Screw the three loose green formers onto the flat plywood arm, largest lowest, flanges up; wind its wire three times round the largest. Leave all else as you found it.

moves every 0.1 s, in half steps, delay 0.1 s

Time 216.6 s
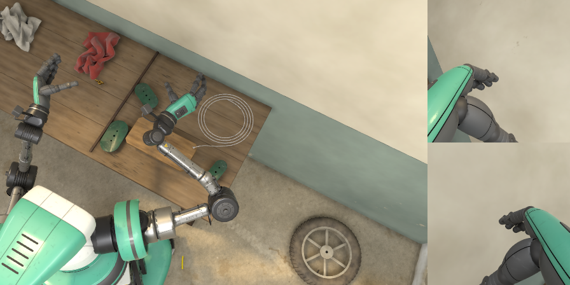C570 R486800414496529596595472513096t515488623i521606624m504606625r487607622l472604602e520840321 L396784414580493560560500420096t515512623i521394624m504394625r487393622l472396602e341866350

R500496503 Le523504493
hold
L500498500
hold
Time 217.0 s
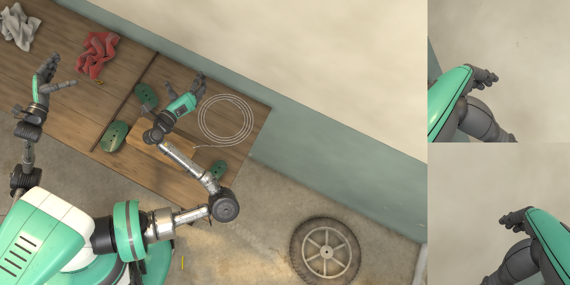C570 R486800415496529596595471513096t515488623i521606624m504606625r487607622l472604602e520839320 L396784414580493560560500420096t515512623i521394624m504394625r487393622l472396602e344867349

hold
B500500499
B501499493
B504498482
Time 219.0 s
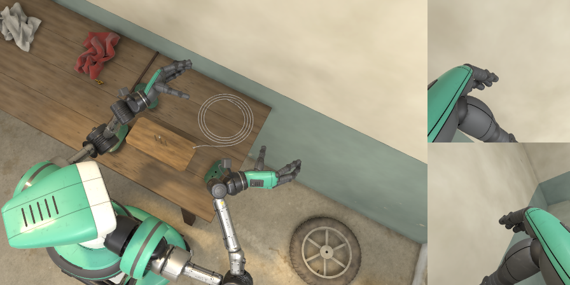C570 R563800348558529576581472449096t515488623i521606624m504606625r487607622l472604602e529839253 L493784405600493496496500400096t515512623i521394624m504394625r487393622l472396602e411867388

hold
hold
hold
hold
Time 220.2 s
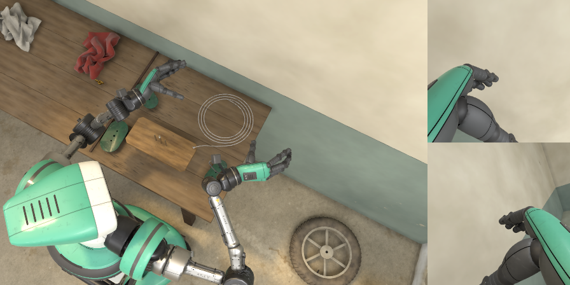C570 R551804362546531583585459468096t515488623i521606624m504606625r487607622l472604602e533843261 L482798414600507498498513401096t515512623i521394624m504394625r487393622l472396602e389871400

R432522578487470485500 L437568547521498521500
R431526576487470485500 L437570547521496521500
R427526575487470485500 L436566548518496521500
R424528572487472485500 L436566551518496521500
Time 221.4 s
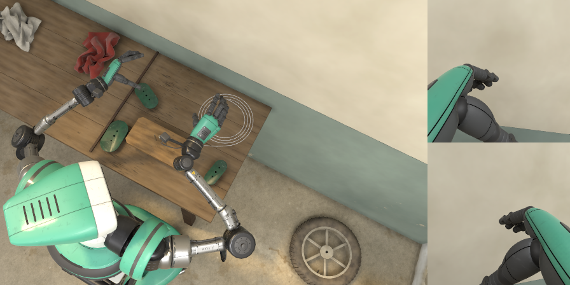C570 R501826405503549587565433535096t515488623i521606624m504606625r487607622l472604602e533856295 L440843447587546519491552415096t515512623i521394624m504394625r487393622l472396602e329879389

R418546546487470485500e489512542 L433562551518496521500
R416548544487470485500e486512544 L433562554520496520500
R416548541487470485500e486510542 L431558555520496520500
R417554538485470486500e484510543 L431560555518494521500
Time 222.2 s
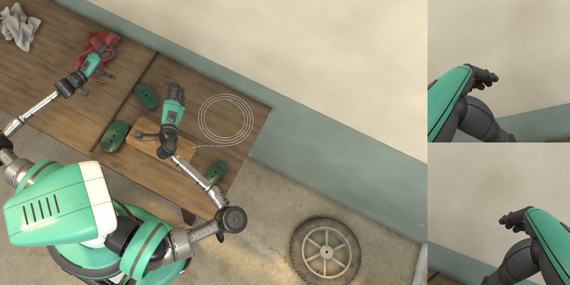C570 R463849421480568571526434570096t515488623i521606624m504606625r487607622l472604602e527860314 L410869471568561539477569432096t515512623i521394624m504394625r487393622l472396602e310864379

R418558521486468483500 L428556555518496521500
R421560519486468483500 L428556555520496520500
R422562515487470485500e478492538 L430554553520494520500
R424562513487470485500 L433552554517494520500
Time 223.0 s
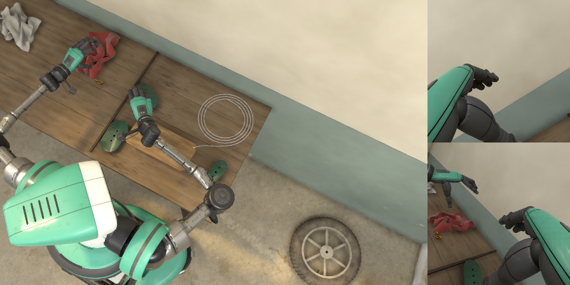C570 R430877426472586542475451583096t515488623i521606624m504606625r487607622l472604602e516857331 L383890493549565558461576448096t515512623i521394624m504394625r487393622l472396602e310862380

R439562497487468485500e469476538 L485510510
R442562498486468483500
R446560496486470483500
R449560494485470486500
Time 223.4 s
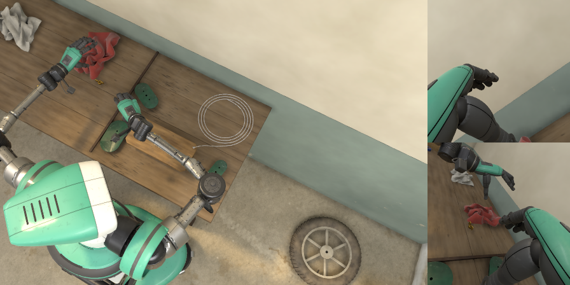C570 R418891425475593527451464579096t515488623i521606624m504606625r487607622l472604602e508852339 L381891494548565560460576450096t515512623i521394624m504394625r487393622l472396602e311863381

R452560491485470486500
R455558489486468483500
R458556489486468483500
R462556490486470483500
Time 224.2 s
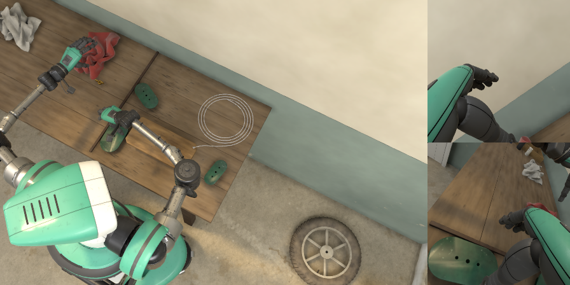C570 R402915420491600498416494554096t515488623i521606624m504606625r487607622l472604602e487858350 L381891494548565560460576449096t515512623i521394624m504394625r487393622l472396602e311863381

R488528492492482491500
R490518495496488493500
R495508497497494497500
R499502498
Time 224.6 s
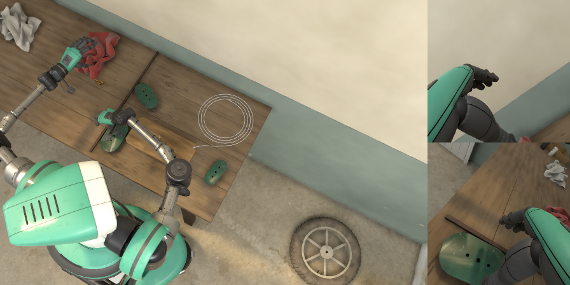C570 R400919418497600493411500545096t515488623i521606624m504606625r487607622l472604602e481861351 L381891494548565560460576449096t515512623i521394624m504394625r487393622l472396602e311863381

hold
hold
R499518487503498500500
R499536477
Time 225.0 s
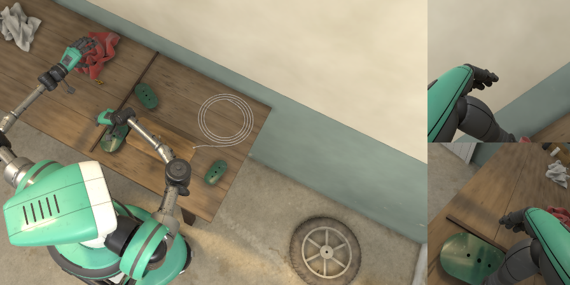C570 R400921417497600494411500545096t515488623i521606624m504606625r487607622l472604602e481861351 L381891494548565560460576449096t515512623i521394624m504394625r487393622l472396602e311863381

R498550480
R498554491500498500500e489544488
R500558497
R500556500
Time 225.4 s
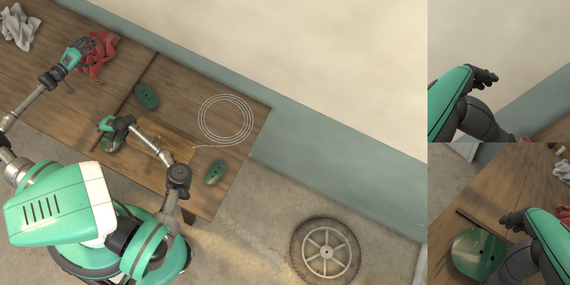C570 R400932415497600494410500544096t515488623i521606624m504606625r487607622l472604602e480869349 L381891494548565560460576449096t515512623i521394624m504394625r487393622l472396602e311863381

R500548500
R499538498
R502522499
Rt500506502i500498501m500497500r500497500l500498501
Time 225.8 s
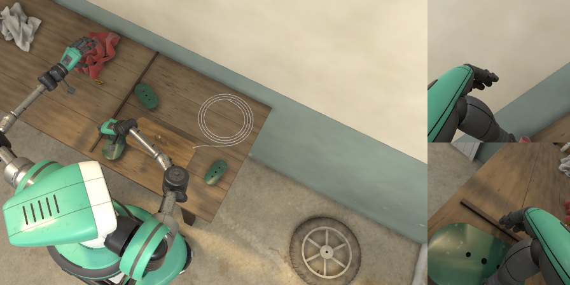C570 R400939415498600494410501543096t515482621i521606624m504606625r487607622l472604602e478873348 L381891494548565560460576449096t515512623i521394624m504394625r487393622l472396602e311863381

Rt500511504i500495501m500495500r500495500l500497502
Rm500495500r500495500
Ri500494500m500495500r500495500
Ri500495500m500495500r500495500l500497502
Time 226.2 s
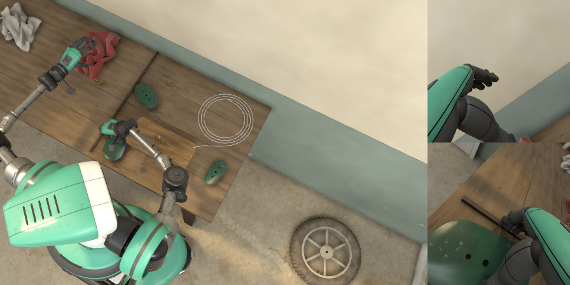C570 R400939415498600494410501544096t516482621i521599625m504601625r488601622l472601604e478873348 L381891494548565560460576449096t515512623i521394624m504394625r487393622l472396602e311863381

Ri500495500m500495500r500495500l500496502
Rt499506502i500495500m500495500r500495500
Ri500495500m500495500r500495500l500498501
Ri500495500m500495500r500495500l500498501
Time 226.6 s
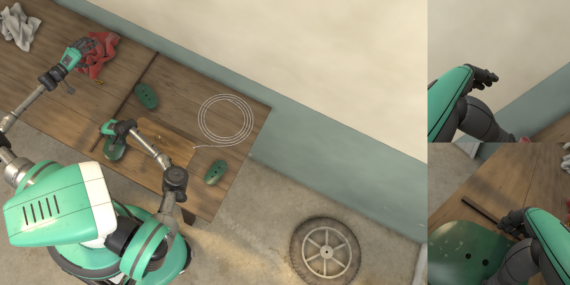C570 R400940415499600494410501544096t516481620i521592625m504594625r488594622l472598606e477873348 L381891494548565560460576449096t515512623i521394624m504394625r487393622l472396602e311863381

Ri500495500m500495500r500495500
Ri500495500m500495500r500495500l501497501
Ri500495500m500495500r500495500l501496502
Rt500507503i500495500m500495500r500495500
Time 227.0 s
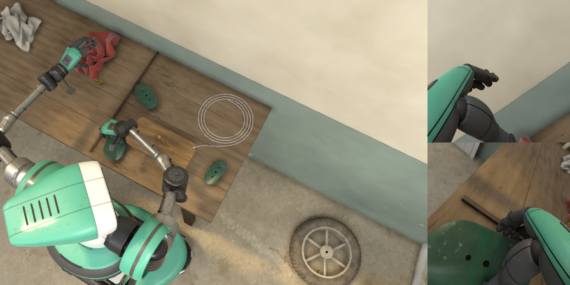C570 R400940415498600494410501544091t515481620i521586625m504588625r488588622l473594607e478873348 L381891494548565560460576449096t515512623i521394624m504394625r487393622l472396602e311863381

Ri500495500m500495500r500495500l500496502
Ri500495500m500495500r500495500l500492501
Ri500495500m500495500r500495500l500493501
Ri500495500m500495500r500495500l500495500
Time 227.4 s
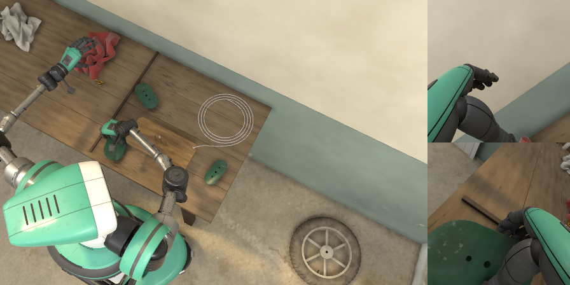C570 R400940415498600494410501543084t515482621i521580625m504582625r488582622l473585609e478873348 L381891494548565560460576449096t515512623i521394624m504394625r487393622l472396602e311863381

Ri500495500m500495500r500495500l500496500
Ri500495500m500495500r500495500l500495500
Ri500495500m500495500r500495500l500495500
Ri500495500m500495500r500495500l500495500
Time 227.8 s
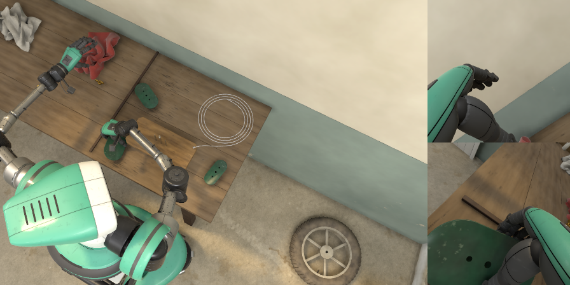C570 R400940415498600494410501543077t515483621i521574625m504575625r488575622l473580609e478873348 L381891494548565560460576449096t515512623i521394624m504394625r487393622l472396602e311863381

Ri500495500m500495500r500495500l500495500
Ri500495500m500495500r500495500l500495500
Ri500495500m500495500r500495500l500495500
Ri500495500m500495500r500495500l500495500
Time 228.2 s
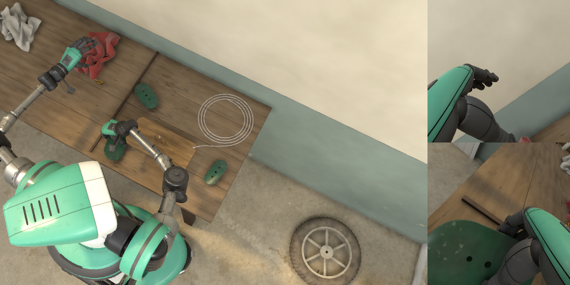C570 R400940415498600494410500543071t515482621i521567625m504569625r488569622l473574609e478873348 L381891494548565560460576449096t515512623i521394624m504394625r487393622l472396602e311863381

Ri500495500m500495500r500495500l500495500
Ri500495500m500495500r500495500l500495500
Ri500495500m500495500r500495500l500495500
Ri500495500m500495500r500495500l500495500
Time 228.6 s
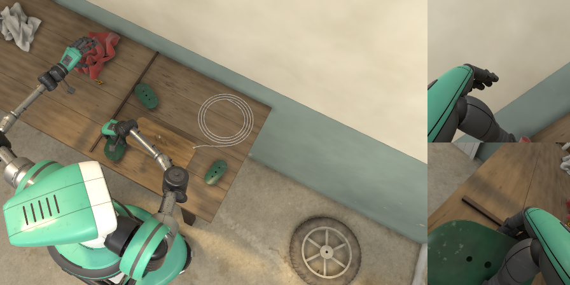C570 R400940415498600494410500543064t515482621i521561625m504563625r488563622l473567609e478873348 L381891494548565560460576449096t515512623i521394624m504394625r487393622l472396602e311863381

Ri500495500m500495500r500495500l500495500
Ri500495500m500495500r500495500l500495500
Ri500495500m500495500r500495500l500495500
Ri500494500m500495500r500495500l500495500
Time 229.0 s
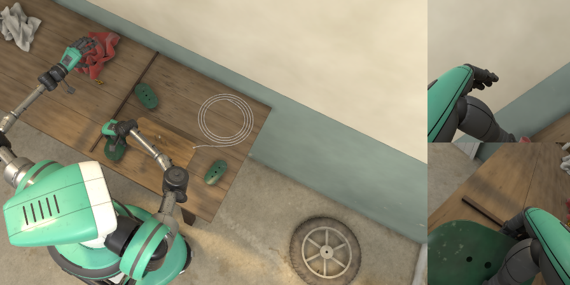C570 R400940415498600494410500543058t515483621i521555626m504557625r488556622l472561609e478873348 L381891494548565560460576449096t515512623i521394624m504394625r487393622l472396602e311863381

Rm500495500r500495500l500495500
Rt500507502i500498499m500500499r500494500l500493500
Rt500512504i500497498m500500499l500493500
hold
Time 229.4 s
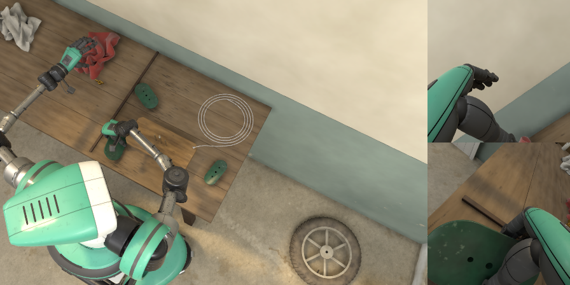C570 R400940415497600494410500543050t515487623i521551625m504554625r488550622l472554610e478873347 L381891494548565560460576449096t515512623i521394624m504394625r487393622l472396602e311863381

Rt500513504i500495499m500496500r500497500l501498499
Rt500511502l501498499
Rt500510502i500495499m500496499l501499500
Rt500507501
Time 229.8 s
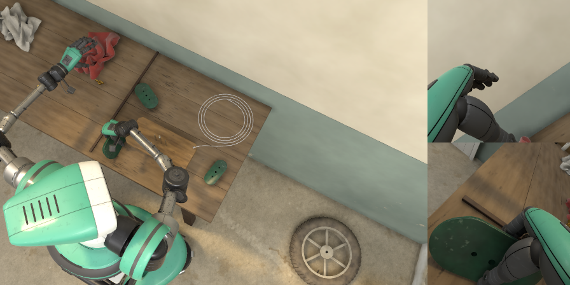C570 R400941415497600494410500544034t515499626i521546624m504550625r488547622l472551609e478873347 L381891494548565560460576449096t515512623i521394624m504394625r487393622l472396602e311863381

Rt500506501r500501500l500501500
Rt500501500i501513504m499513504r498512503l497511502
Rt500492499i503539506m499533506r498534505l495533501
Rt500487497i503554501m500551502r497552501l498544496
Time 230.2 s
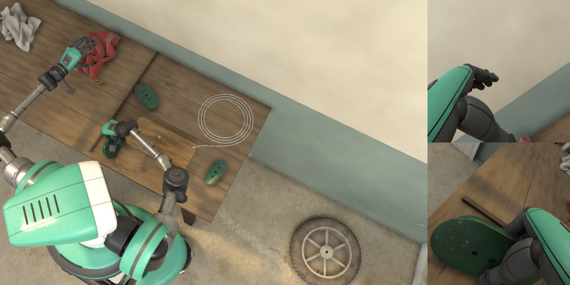C570 R400940415497600494410500544047t515500626i522560628m503563628r486561625l469564612e478873347 L381891494548565560460576449096t515512623i521394624m504394625r487393622l472396602e311863381

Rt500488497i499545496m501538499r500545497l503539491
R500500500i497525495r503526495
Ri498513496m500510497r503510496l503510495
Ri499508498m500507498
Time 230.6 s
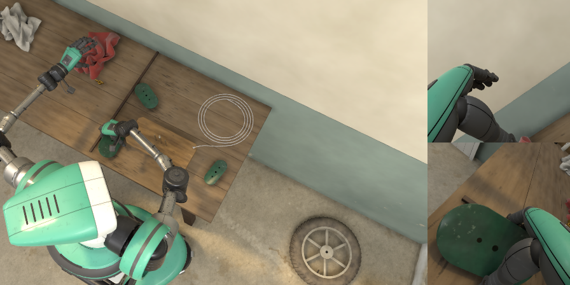C570 R400941415497600494410500544096t515488623i521604625m504600627r487605622l472603603e478874347 L381891494548565560460576449096t515512623i521394624m504394625r487393622l472396602e311863381

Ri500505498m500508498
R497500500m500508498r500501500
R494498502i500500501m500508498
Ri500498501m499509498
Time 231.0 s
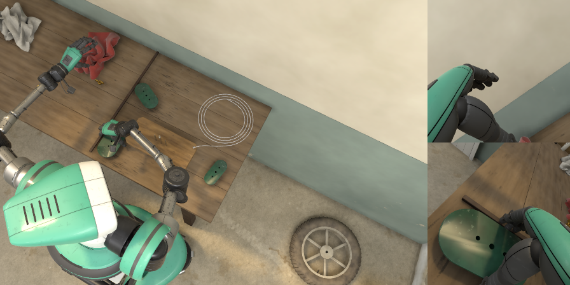C570 R400941415497600494410500544096t515488623i521608623m504602626r488607621l472605602e478874347 L381891494548565560460576449096t515512623i521394624m504394625r487393622l472396602e311863381

R494496502m499510498
R496494501m500500501
R497492500m500496501
R498490501
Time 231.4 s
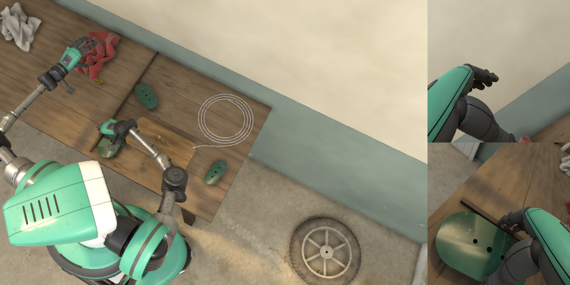C570 R399940415497600494410500544096t515487623i521606624m504609625r488607621l472605602e477873348 L381891494548565560460576449096t515512623i521394624m504394625r487393622l472396602e311863381

R497490503
R494488500
R493488498
R493488498
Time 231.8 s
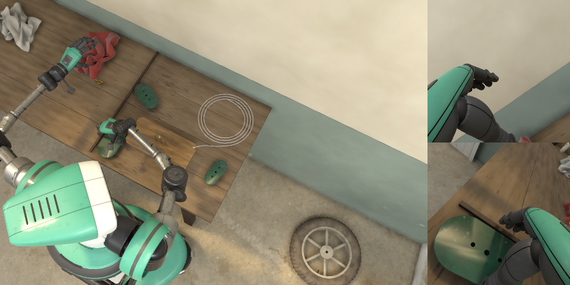C570 R398937415497600494410500544096t515488623i521606624m504607625r488607621l472605602e477872348 L381891494548565560460576449096t515512623i521394624m504394625r487393622l472396602e311863381

R493488495
R493490495
R496492495
hold
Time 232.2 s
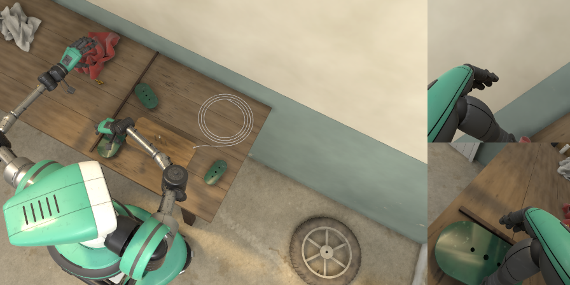C570 R397935414497600494410500544096t515488623i521606624m504607625r488607621l472605602e477871349 L381891494548565560460576449096t515512623i521394624m504394625r487393622l472396602e311863381

hold
hold
R509496489500502500500
R515496481500504500500
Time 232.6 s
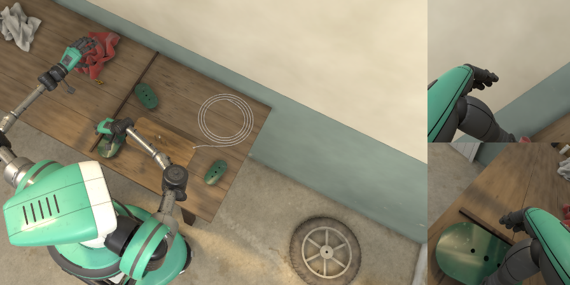C570 R397935413497600494410500544096t515488623i521606624m504607625r488607621l472605602e479871348 L381891494548565560460576449096t515512623i521394624m504394625r487393622l472396602e311863381

R515510484e518518487
R506528492e499526487
R503532497
R500526500
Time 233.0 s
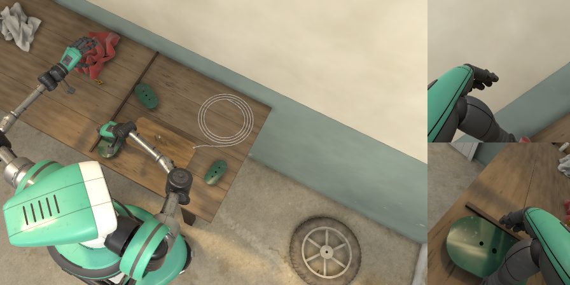C570 R399939411497600494411500545096t515488623i521606624m504607625r488607621l472605602e480875346 L381891494548565560460576449096t515512623i521394624m504394625r487393622l472396602e311862381

R500514500
hold
hold
Rt500503501i500497501m501496500r500497500l500498501
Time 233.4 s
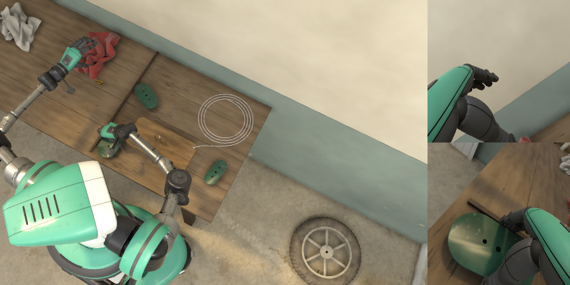C570 R399941411497600495411499545096t515488623i521606624m503607625r488607621l472605602e480876346 L381891494548565560460576449096t515512623i521394624m504394625r487393622l472396602e311862381

Rt500505501i500495501m501494500r500495500l500496502
Ri500496501r500495500
Rt500505501i500494501m500493501r500495500
Rt500506500i500494500m500494500r500495500
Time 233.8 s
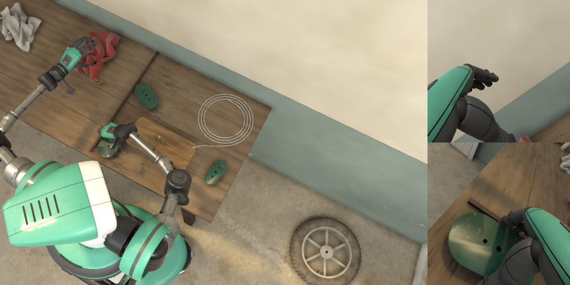C570 R399941411497600494411500545092t515493624i521601625m504600625r488601621l472601604e480876346 L381891494548565560460576449096t515512623i521394624m504394625r487393622l472396602e311862381

Rt500506500i500497500m500494500r500495500
Rt499500500i500502500m500495500r500495500l500503498
Rt499501500i500501500m500499500r500494500
Rt500508501i500495500m500499500r500499500
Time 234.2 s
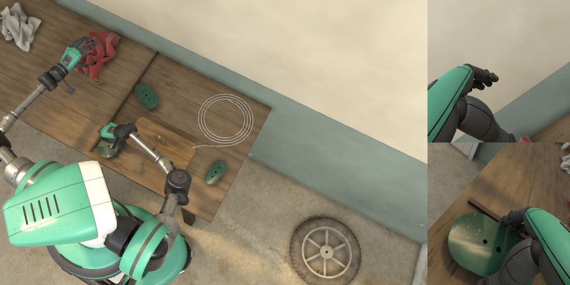C570 R399941411497600494411500545088t515494624i521600625m504595625r488596621l472603602e480876346 L381891494548565560460576449096t515512623i521394624m504394625r487393622l472396602e311862381

Rt500515502i500491501m500498500r500498500l500490506
Rt500518502i500491501m500496500r500497501
Rl500502499
Ri500491501m500495500l500499501
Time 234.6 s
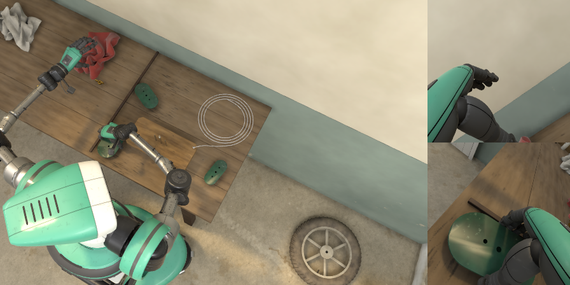C570 R399941411497600494411500545084t516497625i521597625m504595625r487596622l472595607e480876346 L381891494548565560460576449096t515512623i521394624m504394625r487393622l472396602e311862381

Rl500498501
Rt499516501r500497500l500499501
Rl500499501
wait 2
Rr501496500l500499501
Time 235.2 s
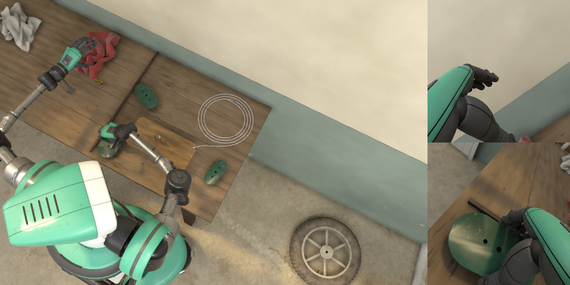C570 R399941411497600494411500545083t515497624i521596625m504594625r487596621l472593608e480876346 L381891494548565560460576449096t515512623i521394624m504394625r487393622l472396602e311862381

hold
R500496500l500501500
Rl500499500
hold
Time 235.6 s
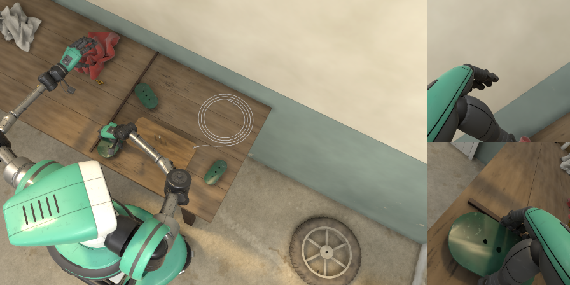C570 R399941411497600494411500545083t515497624i521596625m504594625r488596621l472593608e480875346 L381891494548565560460576449096t515512623i521394624m504394625r487393622l472396602e311862381

R500486497
R500464497
R500436500
R500412500
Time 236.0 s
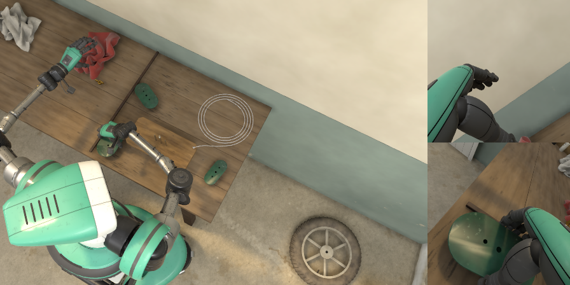C570 R399934411497600494411500545083t516497624i521596625m504594625r488596621l472592608e482873347 L381891494548565560460576449096t515512623i521394624m504394625r487393622l472396602e311862381

R500394500
R502388499497502500500e520446514
R514396495497510500500e531446508
R539414490500522500500e552456492
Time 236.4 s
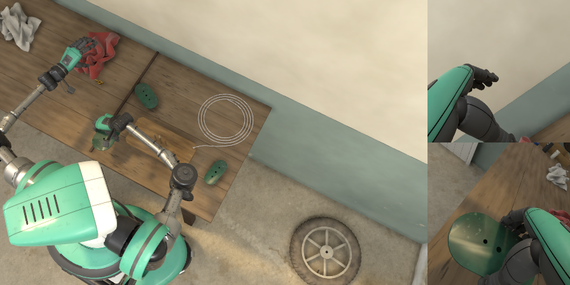C570 R400912411497600494412500548083t516497624i521596625m504594625r488596621l472592608e487862349 L381892494548565560460576449096t515512623i521394624m504394625r487393622l472396602e311863381

R559436485500532500500e567466479
R568458483500536500500e570474471
R572472482498538501500e566480466
R571474483498540501500
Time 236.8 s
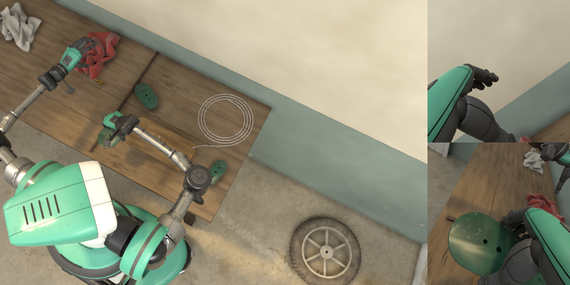C570 R414901408495600495427500568083t516497624i521596625m504594625r488596621l472592608e502857343 L381891494548565560460576449096t515512623i521394624m504394625r487393622l472396602e311863381

R569474482500540500500
R569476482499538498500
R571476481499538498500
R572474482500540500500
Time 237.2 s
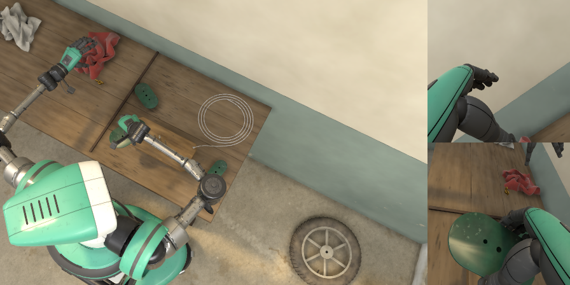C570 R429896404494600497450500587083t516497624i521596625m504594625r488596621l472592608e513853334 L381891494548565560460576449096t515512623i521394624m504394625r487393622l472396602e311863381

R571476483500540500500
R569482482499538498500e537484460
R569490482499538498500e534486460
R569498482500540500500e531492460
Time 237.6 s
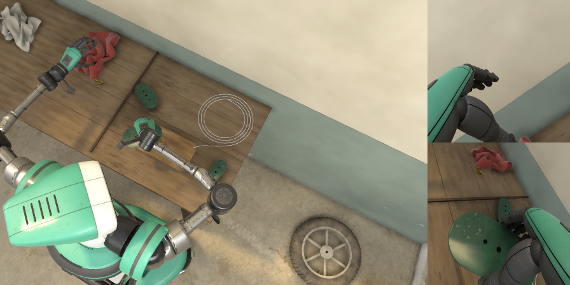C570 R444893400493600499477500597083t516497624i521596625m504594625r488596621l472592608e521851325 L381891494548565560460576449096t515512623i521394624m504394625r487393622l472396602e311862381

R572504482500540500500
R572504482499538498500
R569504482499538498500
R569504482500540500500
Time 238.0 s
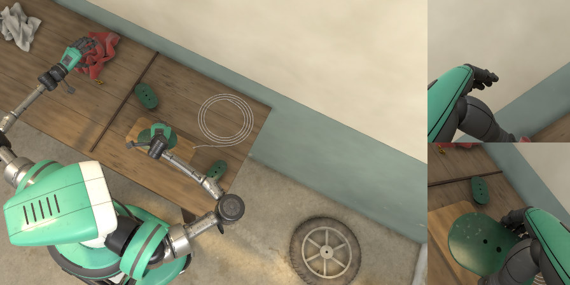C570 R459894397493600501506500600083t516497624i521596625m504594625r488596621l472592608e527851316 L381891494548565560460576449096t515512623i521394624m504394625r487393622l472396602e311863381

R569504482500540500500
R569504482500538500500
R565504483499534498500e514494467
R556504485499532498500e510492475
